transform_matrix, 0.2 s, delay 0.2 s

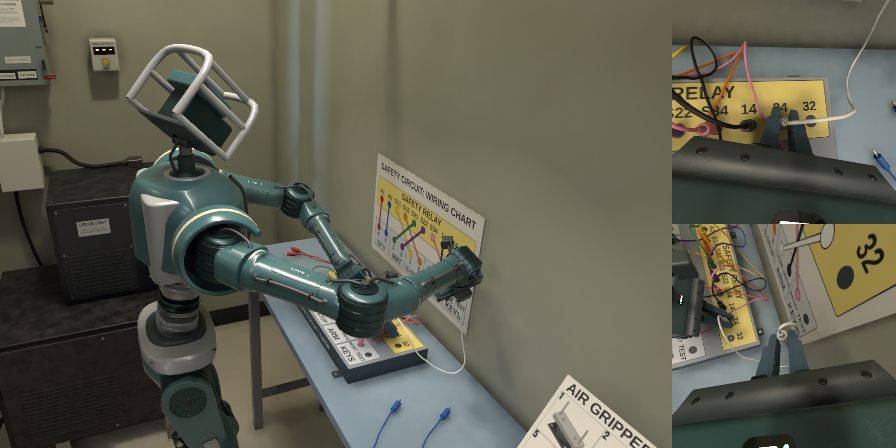R 594 -256 1076, 33 56 -76, 94 -10 33, 12. L 505 -150 919, 56 -14 -82, -25 -97 0, 12. Base. Camera -130 -1184 1774, 37 83 -42, 92 -39 3
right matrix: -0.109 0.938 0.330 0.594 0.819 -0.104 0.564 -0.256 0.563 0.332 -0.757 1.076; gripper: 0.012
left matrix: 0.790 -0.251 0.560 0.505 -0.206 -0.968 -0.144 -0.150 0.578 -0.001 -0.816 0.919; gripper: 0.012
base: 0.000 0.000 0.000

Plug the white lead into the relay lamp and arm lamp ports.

right matrix: -0.107 0.938 0.329 0.596 0.819 -0.104 0.564 -0.257 0.564 0.330 -0.757 1.074; gripper: 0.000
left matrix: 0.790 -0.251 0.560 0.506 -0.206 -0.968 -0.144 -0.150 0.578 -0.001 -0.816 0.919; gripper: 0.027
